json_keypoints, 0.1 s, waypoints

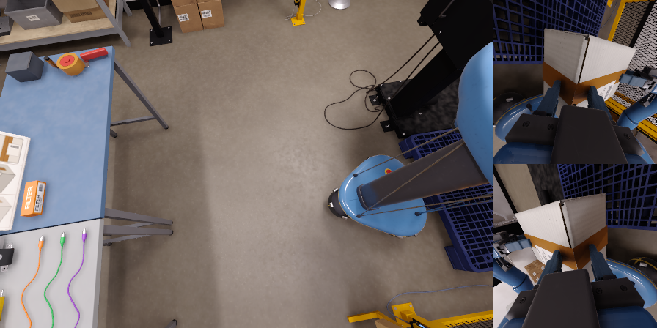R 555 -106 613, 0 69 -72, -1 -72 -69, 54. L 553 118 612, 0 -69 -73, 1 -73 69, 54. Base. Camera -924 -112 1692, 2 33 -94, 98 -17 -4
{"right": {"points": [555.0, -188.5, 699.8, 555.6, -79.0, 638.4, 555.0, -132.2, 587.6]}, "left": {"points": [552.9, 200.2, 699.9, 553.5, 91.1, 637.8, 553.0, 144.8, 587.2]}, "base": [0.0, 0.0, 0.000]}

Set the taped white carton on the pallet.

{"right": {"points": [554.4, -182.2, 689.5, 554.8, -72.5, 629.7, 554.5, -121.9, 580.0]}, "left": {"points": [552.1, 196.1, 688.4, 552.5, 86.4, 628.9, 552.4, 134.8, 579.6]}, "base": [-0.1, 0.0, 0.000]}
